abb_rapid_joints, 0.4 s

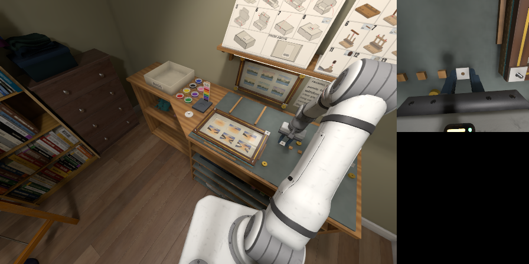R joints 16 41 103 0 36 2, 580 -146 850, 0 0 -100, 31 95 0, 28. Torso joints 501. Base. Camera -4 172 1526, 59 19 -78, 30 -95 0
MoveAbsJ [15.7,40.9,102.8,0.1,36.5,2.0], vmax, fine, tool0;
g_MoveTo 27.6;
Set_torso [501.2];
Set_base [0.0,0.0,0.0];

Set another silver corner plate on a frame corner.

MoveAbsJ [15.5,38.8,103.4,0.1,37.9,2.2], vmax, fine, tool0;
g_MoveTo 18.5;
Set_base [0.1,0.0,0.0];
